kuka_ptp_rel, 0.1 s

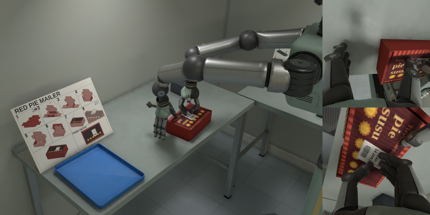R joints 78 -1 -93 52 -79 -10 111, 600 5 89, 3 -2 -100, 86 51 2, 12, tips 0 -16 145, 23 14 146, 0 14 146, -23 13 146. L joints 89 20 -125 62 -50 26 -130, 627 155 66, -6 -23 -97, 1 -97 23, 126, tips 0 80 143, 23 -74 147, 0 -74 147, -23 -74 147. Torso joints 817. Base. Camera -133 1375 1051, 47 -71 -52, -83 -56 2

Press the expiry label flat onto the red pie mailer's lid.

R: PTP_REL {A1 0.48, A2 0.93, A3 -1.21, A4 3.18, A5 0.42, A6 0.52, A7 2.38}
R: GRIP(13.0)
L: PTP_REL {A1 -0.02, A2 -0.05, A3 -0.03, A4 -0.12, A5 0.01, A6 0.06, A7 -0.03}
L: GRIP(121.1)
L: SET_thumb({thumb_x 0.0, thumb_y -0.9, thumb_z 0.5})
